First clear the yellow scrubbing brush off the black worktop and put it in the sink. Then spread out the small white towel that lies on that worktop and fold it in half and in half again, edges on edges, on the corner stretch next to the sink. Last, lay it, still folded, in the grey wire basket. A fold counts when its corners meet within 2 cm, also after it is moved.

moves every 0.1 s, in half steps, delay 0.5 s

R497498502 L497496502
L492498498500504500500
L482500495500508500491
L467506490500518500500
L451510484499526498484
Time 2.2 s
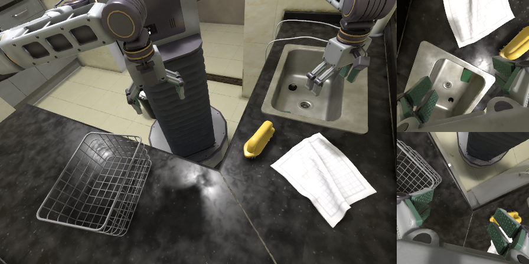C552 R457596351500600500594500534112e358553361 L584617372500600501406500466112e586570472

L439514480499534498500
L434516476500538500487
L431518475500538500500
L431518475500538500493
L433518477500538500500e488504463
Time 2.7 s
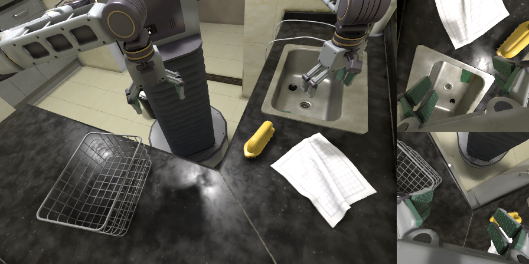C552 R457596351500600500594500534112e358553361 L578618369500600500403500477103e585571469

L431518475500538500492
L431516475500538500500
L431516475498540501493
L433518477497538499500
L433518477499538498493
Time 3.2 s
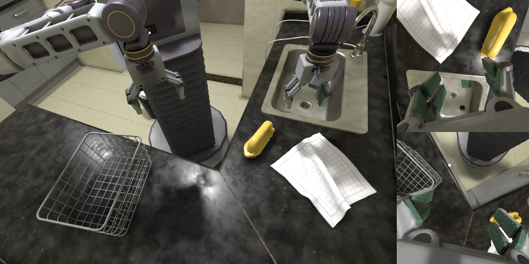C552 R457596351500600500594500534112e358553361 L561624363500600501401500511083e583573461

L434518476500538500500
L438516478500536500500
L449512483500530500500
L464506488498520501500e484498472
L480502494498510501500e491500487
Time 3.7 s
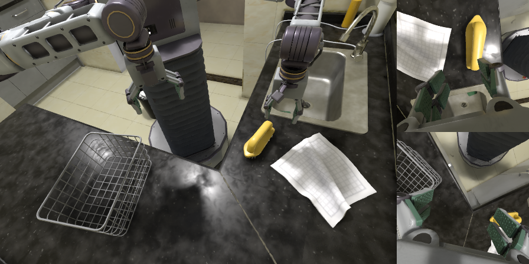C552 R457596351500600500594500534112e358553361 L544629356500600500411500545062e579576451

L492498498498504501497e496500493
hold
hold
L499496503
R498496501
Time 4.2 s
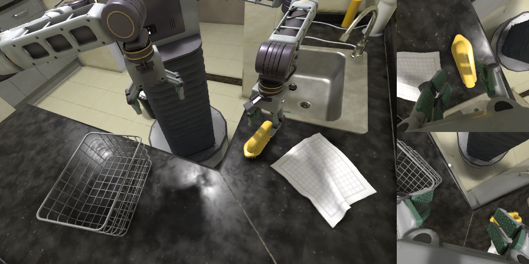C552 R457596351500600500594500534112e358553361 L533633352500600500423500564062e575577444

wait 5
L498494504
hold
hold
hold
L499506503
L499518506
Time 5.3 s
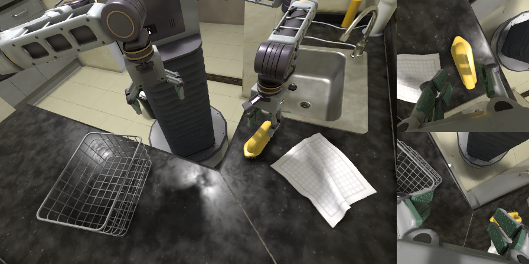C552 R457596351500600500594500534112e358553361 L533633352499600500424500565059e575577444

L498536508
L498546508500500500495
L499552510
L500548507499500498491
L501544504
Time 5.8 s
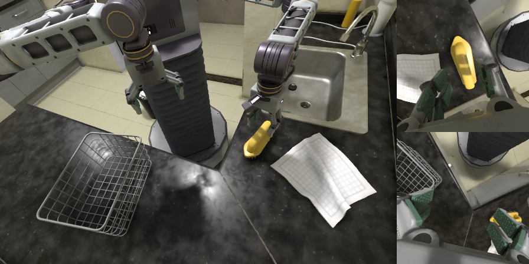C552 R457596351500600500594500534112e358553361 L532634353499600500424500565059e575578444

L498534501
L498524501500500500497
L498514501
hold
hold
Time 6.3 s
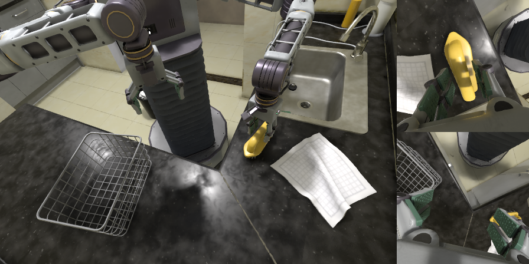C552 R457596351500600500594500534112e358553361 L532647354500600500424500565048e575583446

L499496503500500500460
L499496503500500500460
L498498501500500500463
L498498501
hold
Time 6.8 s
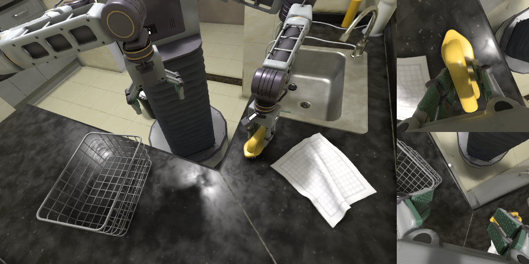C552 R457596351500600500594500534112e358553361 L532651354500600500424500565045e574584445

hold
L501484504500496500500
L504470507500490500500
L514452515498484501500e511476510
L526444526500480500500e518474524
R499498503 L546452542500482500500
R503500501500504500497 L564468554500488500500
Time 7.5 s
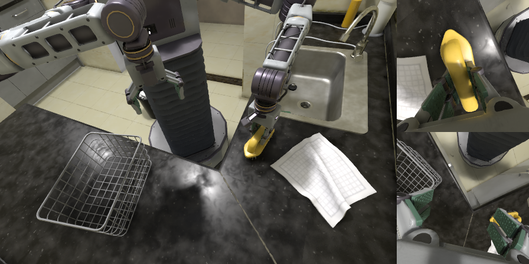C552 R457596351500600500594500534112e358553361 L532651354500600500424500564024e574584446

R508510497500512500500 L577486567
R514518493502518499493 L582492571
R521526489503528498500 L584496574502498499500
R526532485503534498494 L585494571
R530536483503536498500 L583494572e515480578
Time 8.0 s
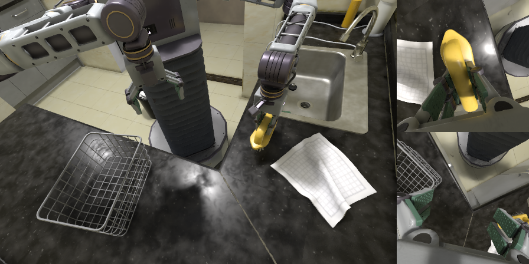C552 R457596351500600500594500534112e358553361 L540641361500600500415500553024e580579456

R528538481503538498495 L583494572
R528538481503538498500 L583494572500498500500
R528536481503538498495 L583494572
R530538483503538498500 L584494574
R530536483503538498495 L583496572
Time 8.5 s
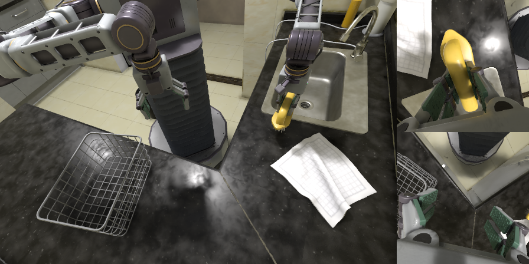C552 R463603348501600502599499512098e363556359 L562640378500600500414500551024e587576479

R528536484503538498500 L579504570
R528536481503538498495 L573518565
R528536481503538498500 L563542557
R528538481503538498494 L556562549500498500500
R530538483503538498500e531512499 L544578538
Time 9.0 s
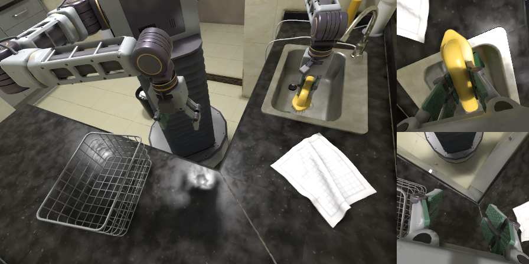C552 R471613343503600505597498477086e370561358 L584639397500600499414500550024e587572500

R530536483503536498495 L533584529
R530536483503538498500 L518588517
R527536483503538498496 L508586509
R527534483502536496500 L501586504
R523532485501532497500 L498586501
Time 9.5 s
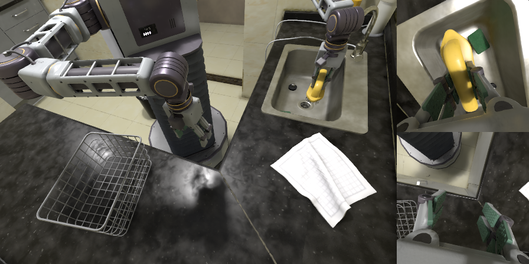C552 R479624338507600507584499445071e378565357 L602650412499600500413500550024e586570510

R518524491502524499500 L496584501e505522461
R511514495502516499500 L497576499e504520462
R506504498 L497554499e503518467
R499500498499504498497 L497536502e500518478
R496496501499502498497 L498512501
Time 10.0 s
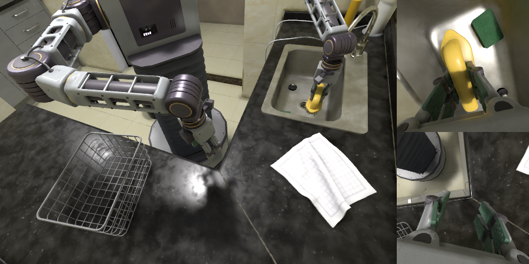C552 R487634333511599508561500421062e385569357 L606674415499600500413500550024e586575505

R495496503500500500500 L497502502
R497496502
hold
hold
hold
